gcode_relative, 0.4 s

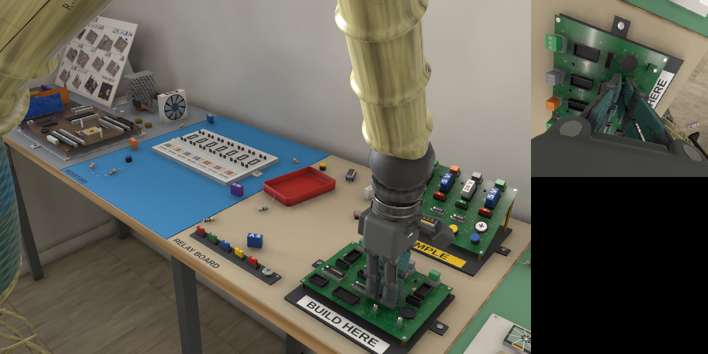R 586 -510 45, 1 0 -100, -99 -13 -1, 7. Base. Camera 55 -838 556, 58 67 -46, 76 -65 0

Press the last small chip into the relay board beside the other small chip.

G91 G1 X0.3 Y0.2 Z0.0 A0.0 B0.0 C0.0 S22.1
